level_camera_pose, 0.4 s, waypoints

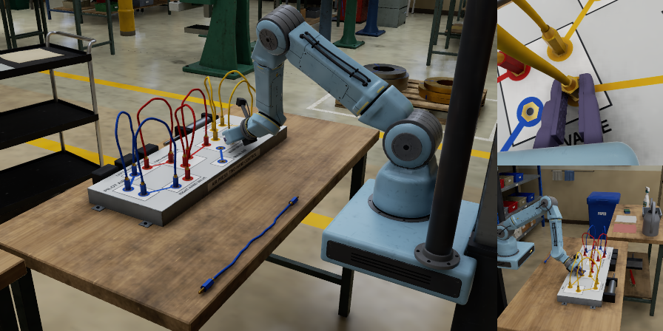R -50 623 1579, -60 54 60, 71 -1 71, 12. Base. Camera 685, 0 42 91, 100 -1 0
R487656645440554560571499571012 B500500500

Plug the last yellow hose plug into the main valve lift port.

R487655644440553560571500571025
